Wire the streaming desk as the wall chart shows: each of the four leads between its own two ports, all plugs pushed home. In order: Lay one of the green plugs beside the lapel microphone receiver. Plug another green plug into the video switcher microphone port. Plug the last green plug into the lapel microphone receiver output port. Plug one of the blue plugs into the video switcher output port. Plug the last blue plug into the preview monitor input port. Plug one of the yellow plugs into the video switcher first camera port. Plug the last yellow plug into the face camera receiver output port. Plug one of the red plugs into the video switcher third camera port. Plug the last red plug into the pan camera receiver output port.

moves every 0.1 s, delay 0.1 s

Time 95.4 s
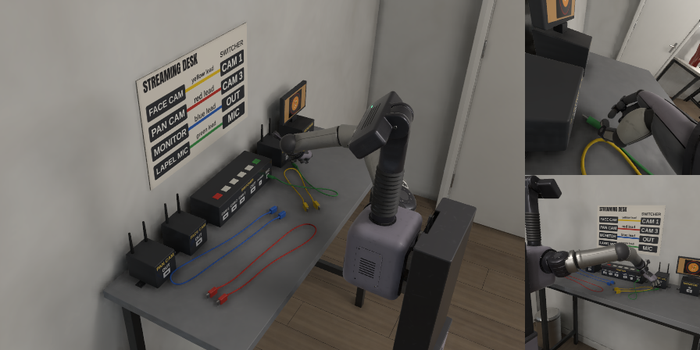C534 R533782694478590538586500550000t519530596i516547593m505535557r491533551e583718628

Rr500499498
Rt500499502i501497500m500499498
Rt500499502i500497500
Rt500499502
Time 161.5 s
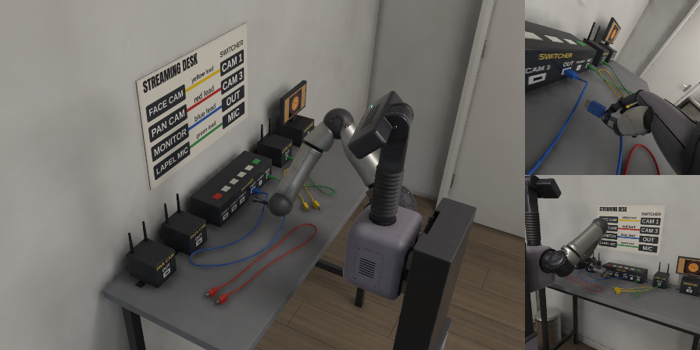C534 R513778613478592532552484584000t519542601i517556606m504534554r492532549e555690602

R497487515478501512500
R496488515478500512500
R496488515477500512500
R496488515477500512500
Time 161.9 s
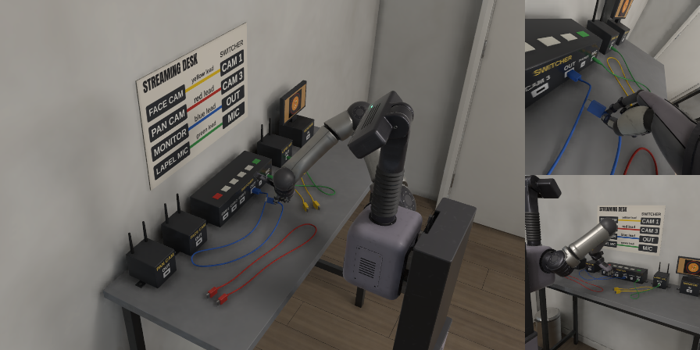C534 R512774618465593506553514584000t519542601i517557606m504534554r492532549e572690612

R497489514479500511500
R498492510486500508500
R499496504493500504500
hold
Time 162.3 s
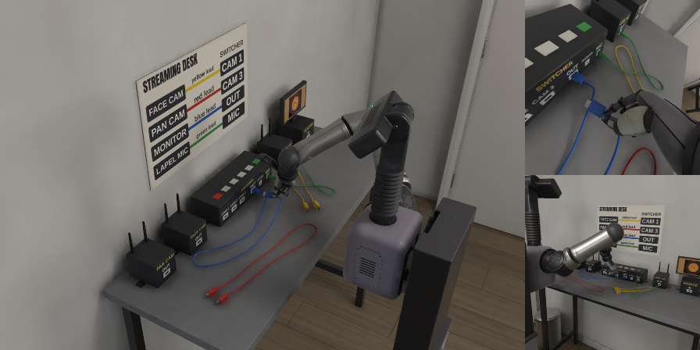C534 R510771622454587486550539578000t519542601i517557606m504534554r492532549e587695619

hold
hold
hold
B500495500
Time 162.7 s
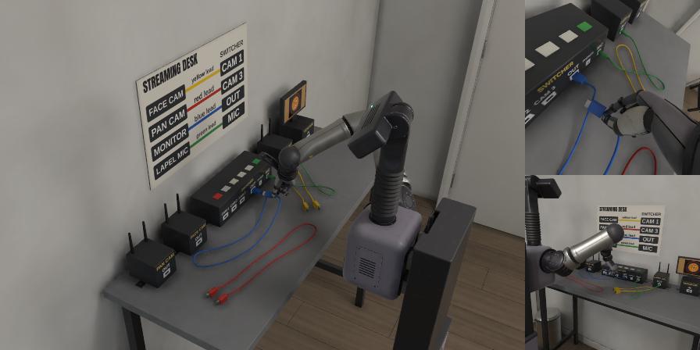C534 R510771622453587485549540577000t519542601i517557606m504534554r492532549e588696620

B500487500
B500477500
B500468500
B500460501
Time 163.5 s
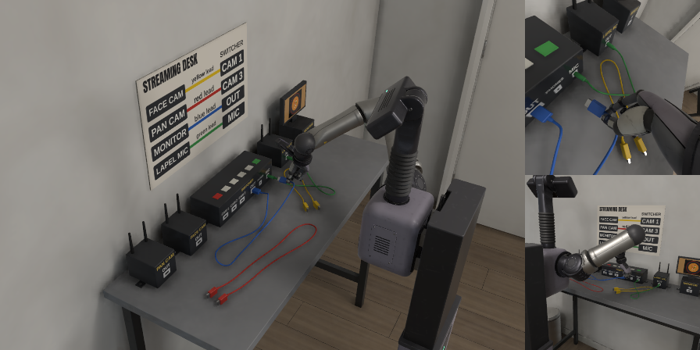C534 R525771647453587485549540577000t519542601i517557606m504534554r492532549e601696641

B500434501
B500432501
B499431500
B499432500
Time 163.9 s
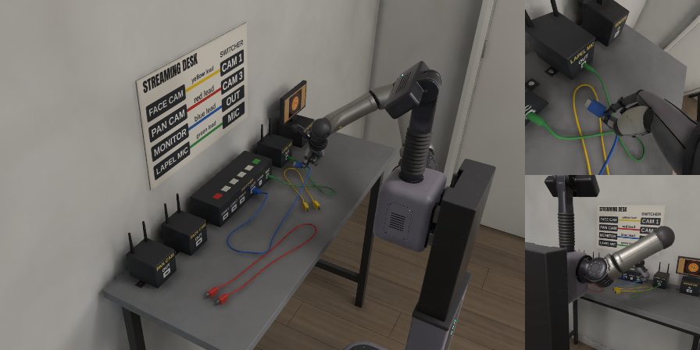C534 R540771672453587485549540577000t519542601i517557606m504534554r492532549e616696666

B500435501
B501438501
B500442500
B500448500
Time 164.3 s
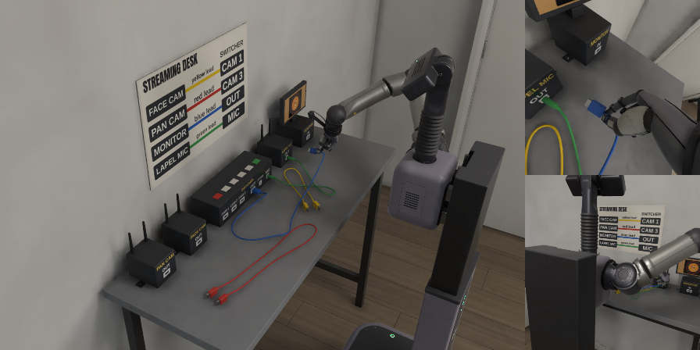C534 R555771696453587485549540577000t519542601i517557606m504534554r492532549e631696691

B500455500
B500463500
B500471500
B500480500
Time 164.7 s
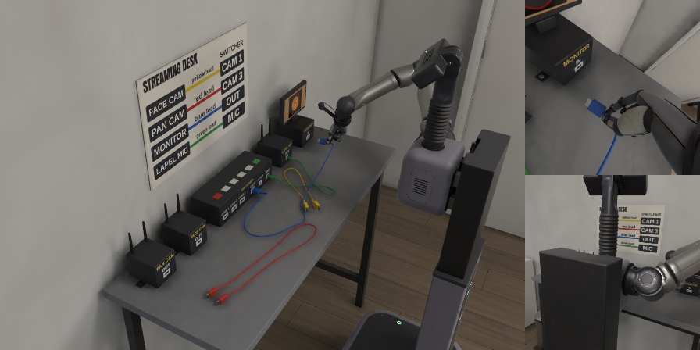C534 R566771713453587485549540577000t519542601i517557606m504534554r492532549e643696711

B500489500
hold
hold
hold
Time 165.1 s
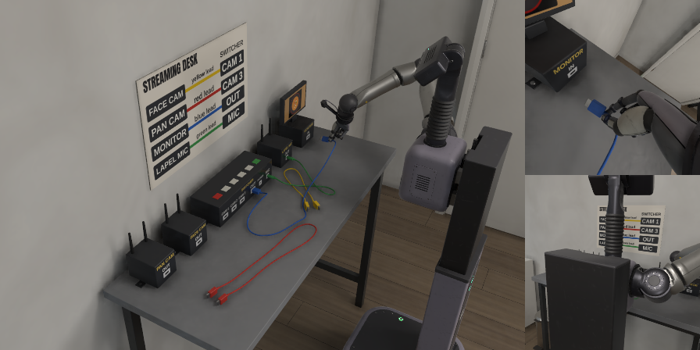C534 R567771715453587485549540577000t519542601i517557606m504534554r492532549e644696713

hold
hold
R500500508492501505500
R499501515485502510500
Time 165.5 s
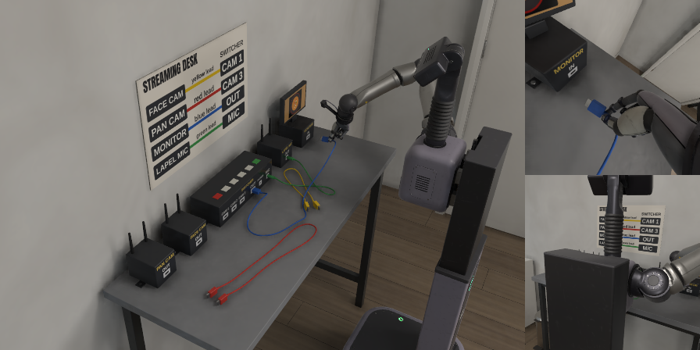C534 R567771715453587484549540577000t519542601i517557606m504534554r492532549e645696713

R499505522479502515500
R500509524478502516500
R499514523478502517500
R498517522478502517500
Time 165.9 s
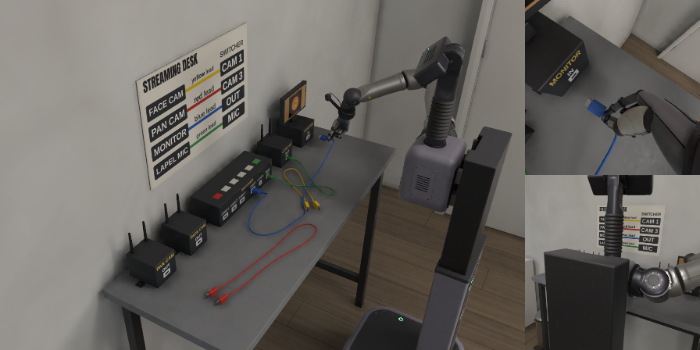C534 R566773722439572466542566563000t519542601i517557606m504534554r492532549e654705718

R498522522479503517500
R499523521481503517500
R500518515487502512500
hold
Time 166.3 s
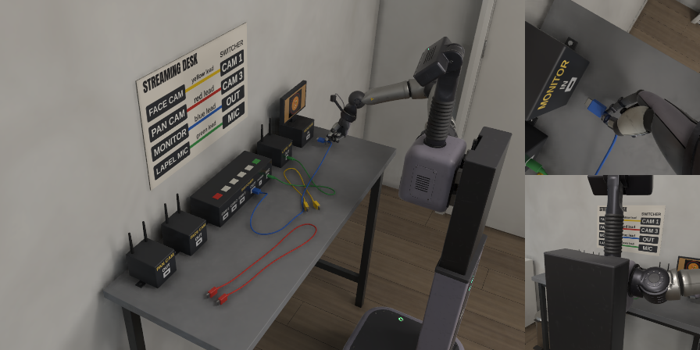C534 R565779730425547453528586543000t519542601i517557606m504534554r492532549e661717721

hold
R500499499
hold
hold
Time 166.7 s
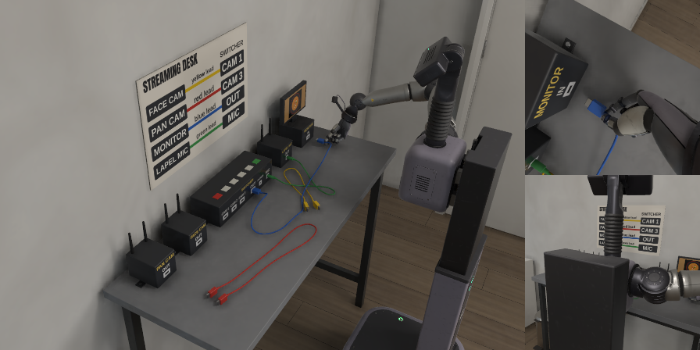C534 R565781731424543452525588540000t519542601i517557606m504534554r492532549e662720721

R493499506501498500500
R486499511502497499500
R482499512502497499500
R484500510
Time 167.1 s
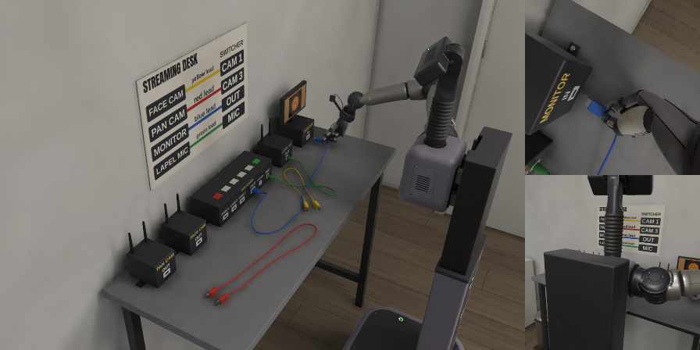C534 R562781733425544451524588542000t519542601i517557606m504534554r492532549e660719722

R490499506501499500500
R495499502
hold
hold
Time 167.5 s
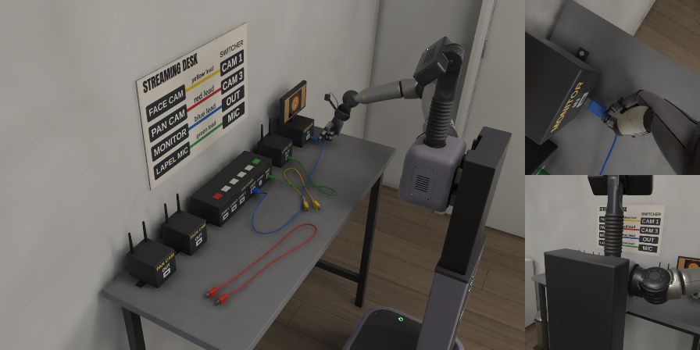C534 R559781736426545450524587543000t519542601i517557606m504534554r492532549e654718722

R500499499
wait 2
R498499500499500500500
R496499501
R495499502
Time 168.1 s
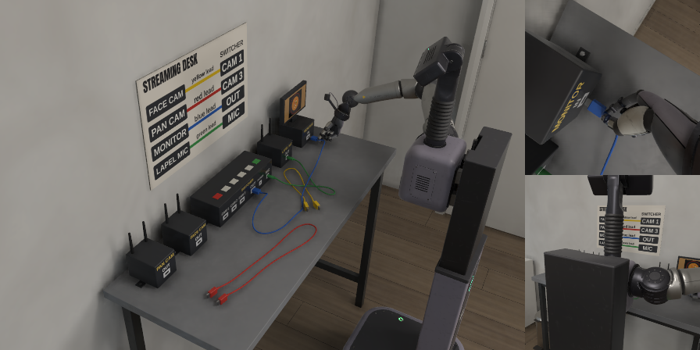C534 R559781736426545450524587542000t519542601i517557606m504534554r492532549e654718722

R495499502
R495499502
R494499502
R493499502500500500500
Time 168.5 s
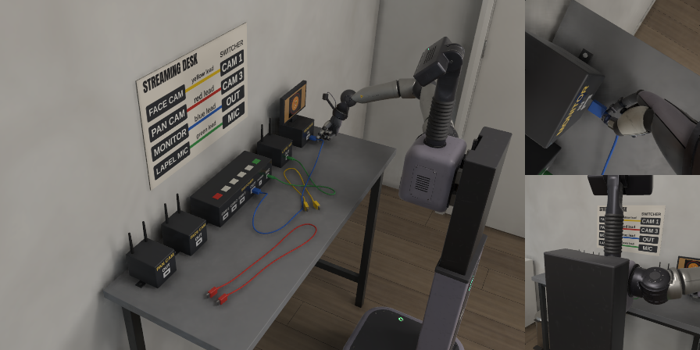C534 R557781737426545450524588542000t518543601i517557606m504534554r492532549e651718722

R492499503
R492499504t501499500
R491499504t503499500
R490499504t504499500
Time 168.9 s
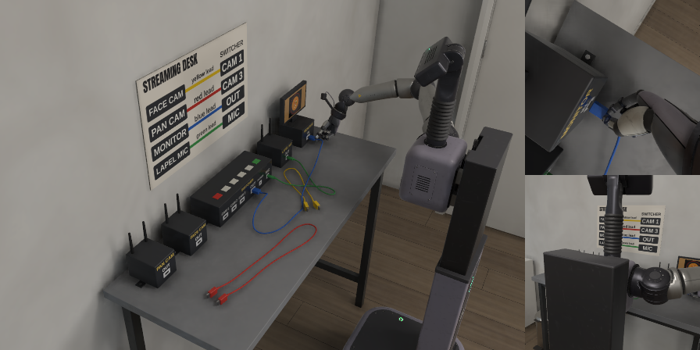C534 R556781738426545449525588541000t517541601i517556606m504534554r492532549e649718722

R490499504t504501499
R490499504t503503499
R493499503t502505498
R496498501
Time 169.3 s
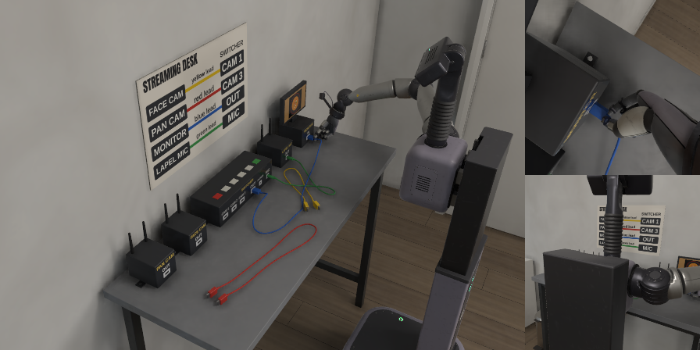C534 R555781738427545449525588541000t517540602i516556606m504534554r492532549e647718722

R498499499
R500499498
R501499498
R501499498t502502500
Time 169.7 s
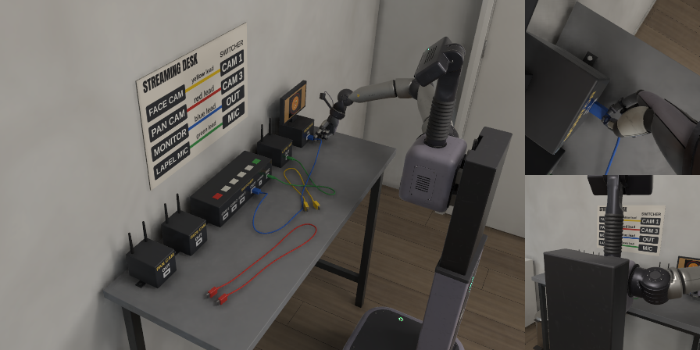C534 R555781738426545449525588541000t518541601i517556606m504534554r492532549e648718722

Rt502503499
Rt502504499
Rt502505498
Rt501506497
Rt502498501i500506500
Rt501493503
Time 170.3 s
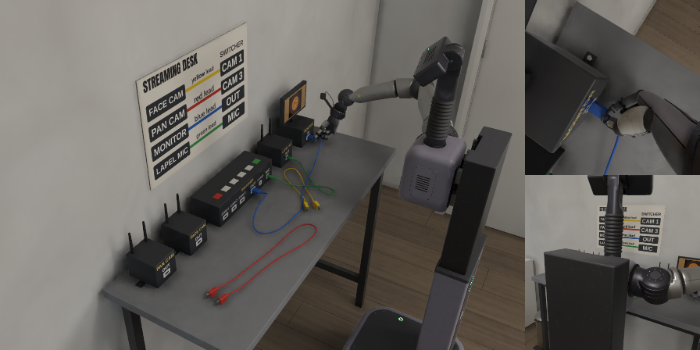C534 R555781738426545449524588542000t519541602i517557606m504534554r492532549e649718722

Rt501488504i499506500
Rt501486504i499507500
Rt500495501i500506500
Rt499502499
